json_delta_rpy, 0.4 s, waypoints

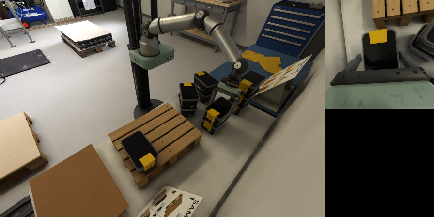R 729 -64 910, 9 -48 -87, -99 5 -14, 110. Base. Camera 921 -681 1484, -50 47 -73, 68 73 0

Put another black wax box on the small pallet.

{"arm": {"position": {"x": 3.2, "y": 0.4, "z": -17.3}, "rotation": {"roll": 0.4, "pitch": 7.8, "yaw": 0.0}}, "base": {"forward": 0.0, "left": -0.5, "turn_left": 0.0}}
